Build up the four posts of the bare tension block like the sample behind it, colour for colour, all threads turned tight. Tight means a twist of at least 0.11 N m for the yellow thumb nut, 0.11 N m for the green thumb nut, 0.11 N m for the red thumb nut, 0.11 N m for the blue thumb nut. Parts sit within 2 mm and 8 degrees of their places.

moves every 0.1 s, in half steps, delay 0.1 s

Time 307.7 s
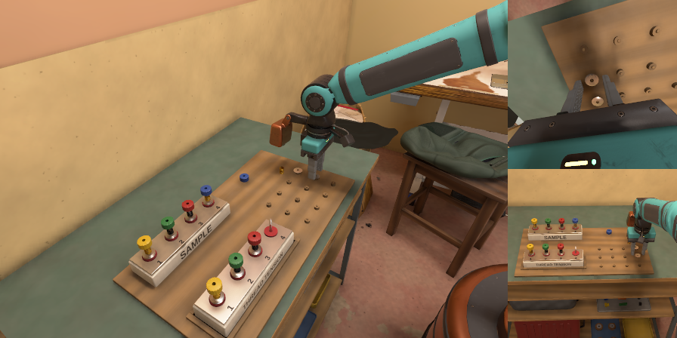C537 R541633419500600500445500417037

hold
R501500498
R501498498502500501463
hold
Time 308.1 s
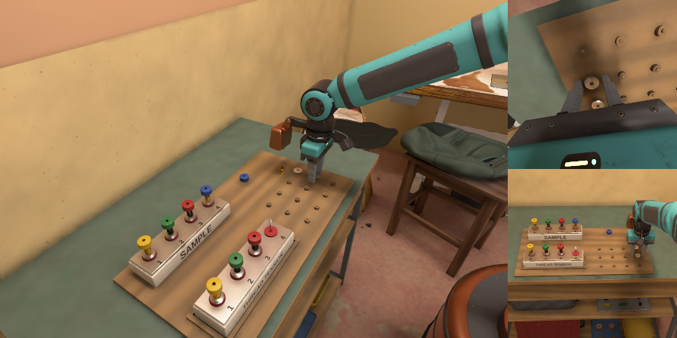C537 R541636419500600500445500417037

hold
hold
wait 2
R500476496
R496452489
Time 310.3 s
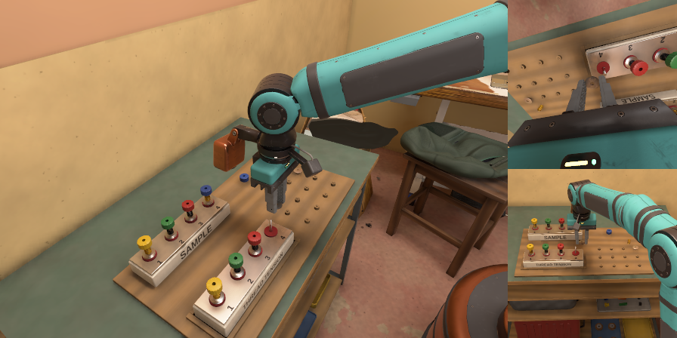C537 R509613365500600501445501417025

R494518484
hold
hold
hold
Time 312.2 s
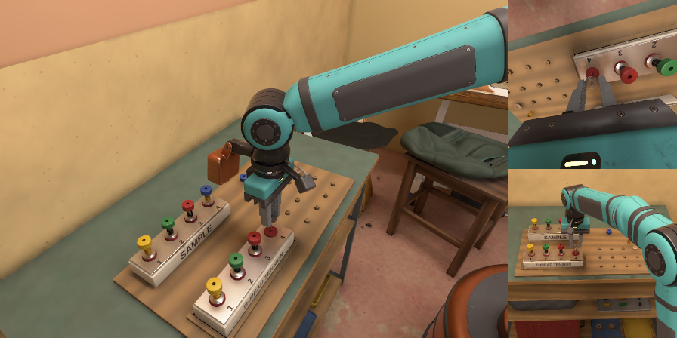C537 R507617361500600500445500417025

R502512501
R502512501
R502514501
R502514501
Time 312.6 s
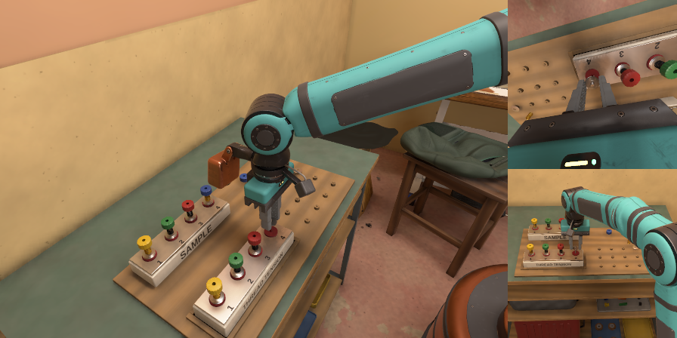C537 R507620361500600500445500417025

R502514501
R502514501
R503514499
R503512499
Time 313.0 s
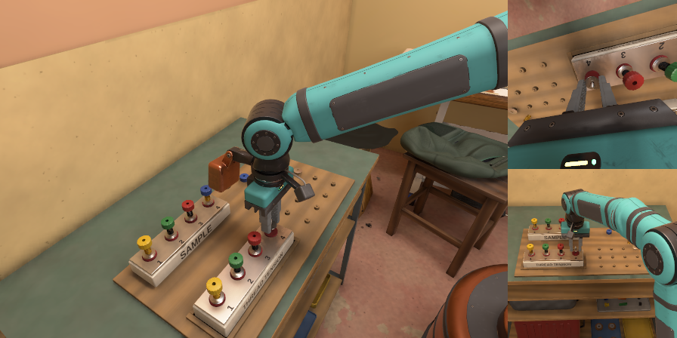C537 R507622361500600500445500417025

R503512499
R502512501
R502510501
hold
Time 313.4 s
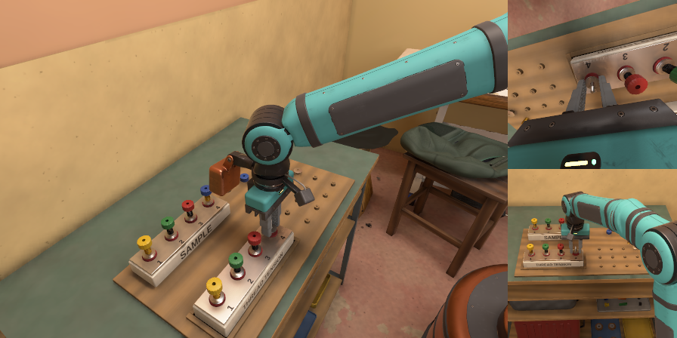C537 R507625361500600500445500417025

hold
hold
R502498501500500500512
hold
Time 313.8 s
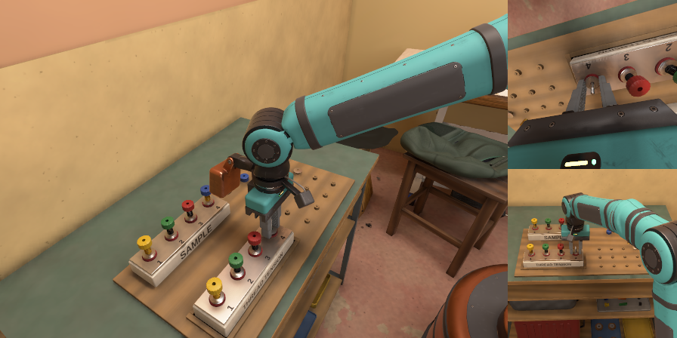C537 R507626361500600500445500417025

hold
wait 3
R501474498
R502450501
R504424506
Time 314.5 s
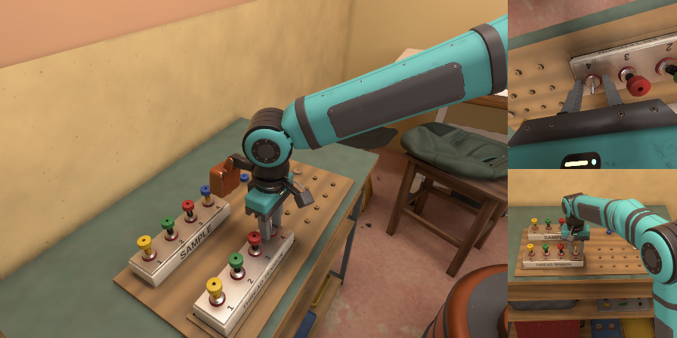C537 R507625361500600500445500417037

R508416517
R516434544
R526460572
R536490603
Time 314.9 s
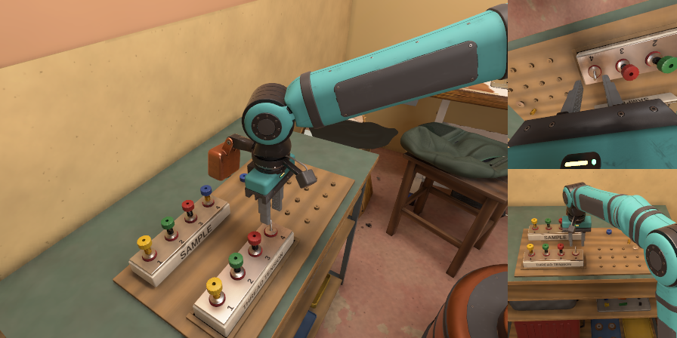C537 R507614363500600500445500417037

R544508619
R547520627
R547528629
R546530631
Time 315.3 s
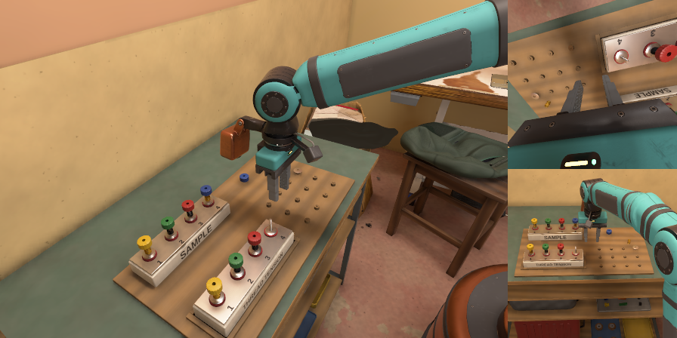C537 R513614380500600499445499417037

R546532631
R547530629
R547532627
R546532625
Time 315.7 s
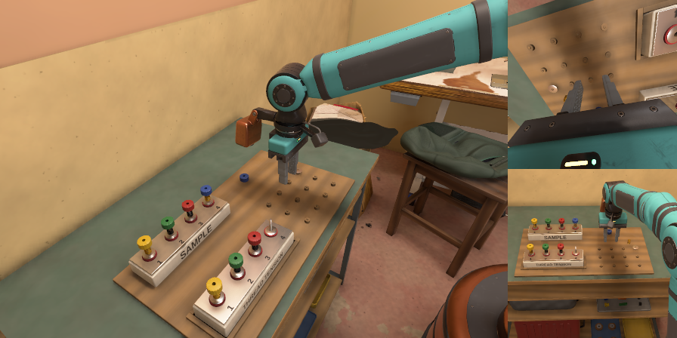C537 R520619400500600499445499417037

R544532621
R537532605
R531534585
R521536557
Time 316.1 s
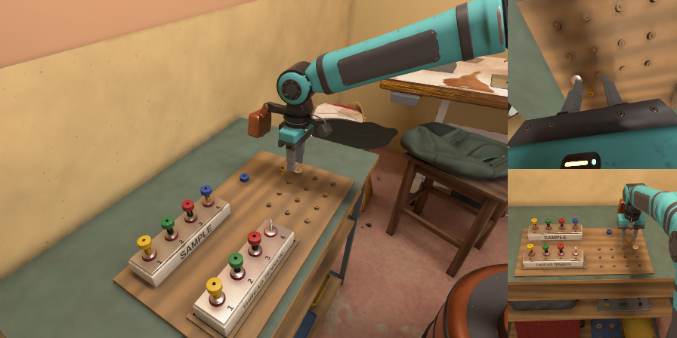C537 R526624417500600499445499417037

R513534532
R507522514
R503510503
hold
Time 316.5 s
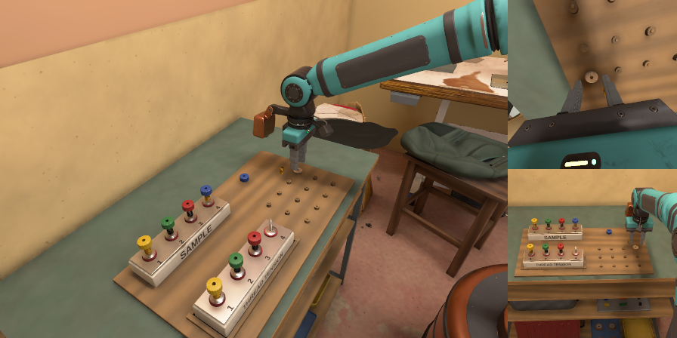C537 R529630427500600499445500417037

R501498498
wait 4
R500496496
hold
hold
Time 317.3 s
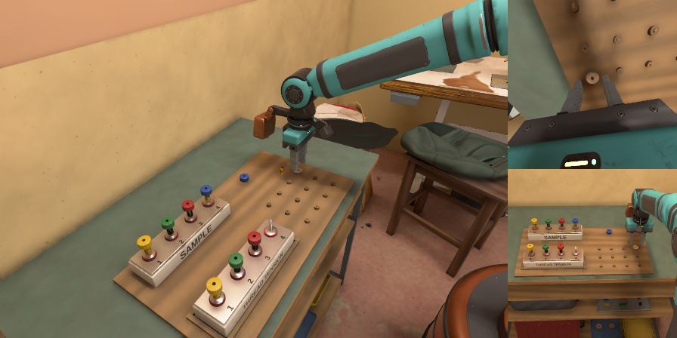C537 R529631427500600500445500417037

hold
hold
R501510498
R501520498
R501528498
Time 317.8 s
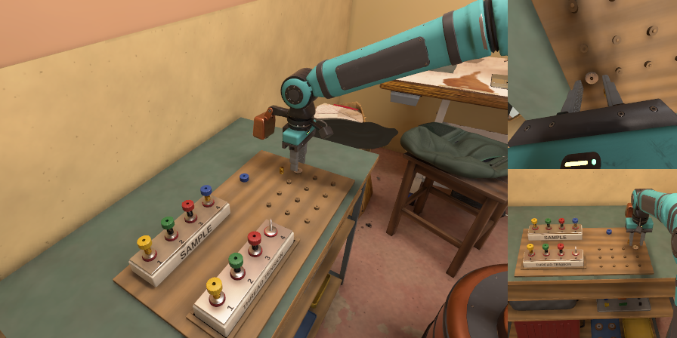C537 R529631427500600500445500417037

R501526498
hold
hold
hold
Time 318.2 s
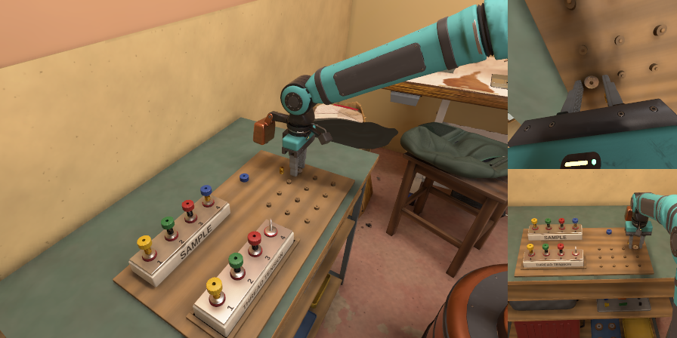C537 R529635427500600500445500417037

R501500498500500500463
hold
R501498498
hold
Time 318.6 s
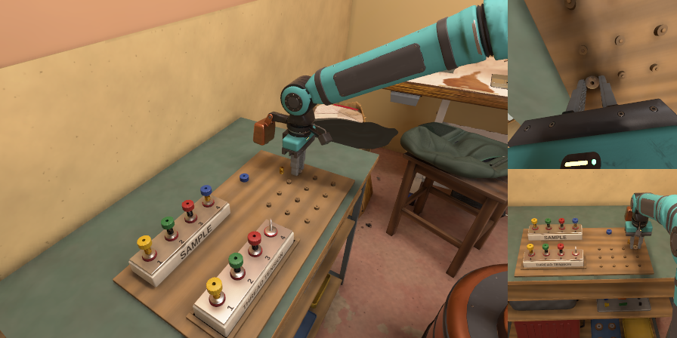C537 R529635427500600500445500417025

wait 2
R501476494
R499454487
R489434460
R479428432
R468438403
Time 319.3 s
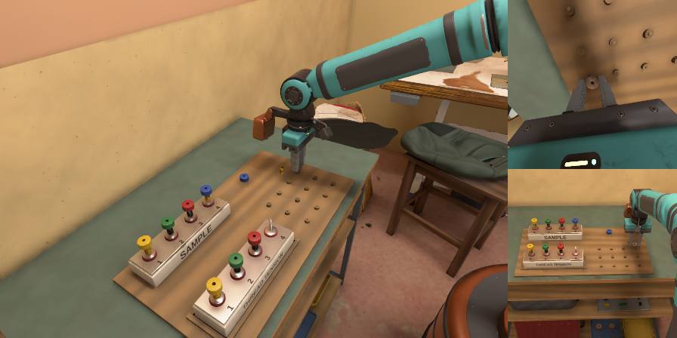C537 R528629424500600500445500417025

R461448383
R457458373
R457460368
R457462368
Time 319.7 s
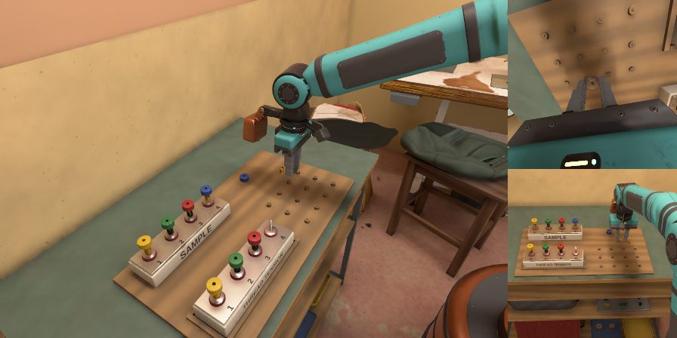C537 R523622409500600500445500417025

R457464368
R457464368
R457464368
R458468371
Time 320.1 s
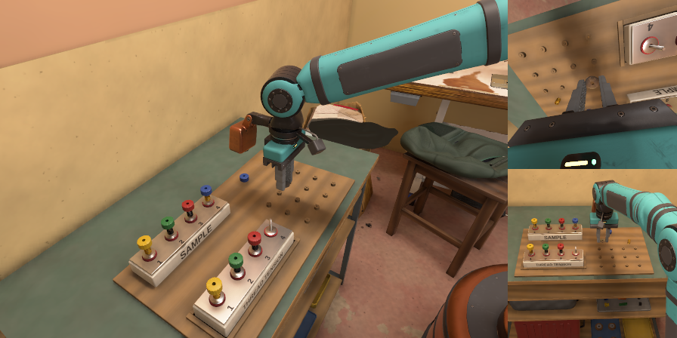C537 R515616386500600500445500417025

R460474376
R463486388
R471498405
R480512435
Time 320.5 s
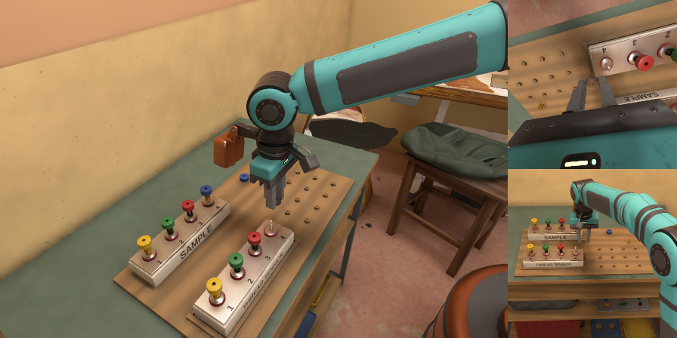C537 R509613367500600500445500417025

R489520460
R495518482
R499510493
hold
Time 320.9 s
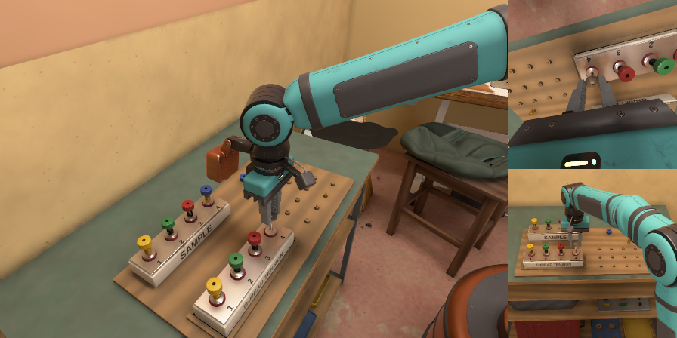C537 R507615360500600500445500417025

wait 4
R503498503
hold
hold
hold
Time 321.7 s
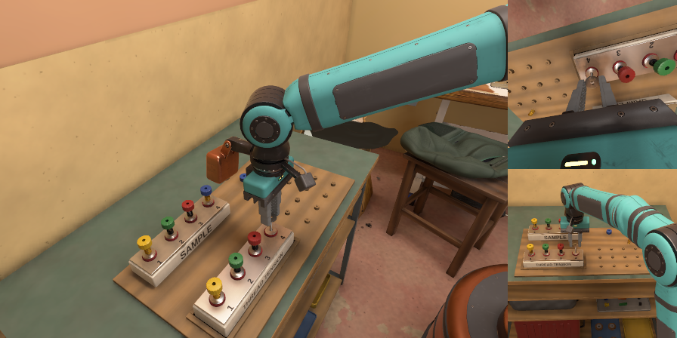C537 R507616361500600500445500417025

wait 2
R502500501
R502504501
R502508501
R502512501
R503512499
